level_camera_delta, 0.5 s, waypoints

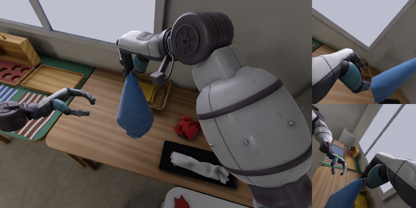R -54 325 348, -20 96 20, -73 -28 62, 0, tips 18 51 154, 30 63 155, 5 63 154. L -248 545 361, 94 33 -11, -12 1 -99, 42, tips 21 -27 153, 30 -90 155, 6 -89 155. Base. Camera 777, 6 81 58, 100 -7 0

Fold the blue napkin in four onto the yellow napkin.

R499499500504487499501t505518494i499489496m500497498 L500500500500500500499t500500500i500499499m500500500 B500500500
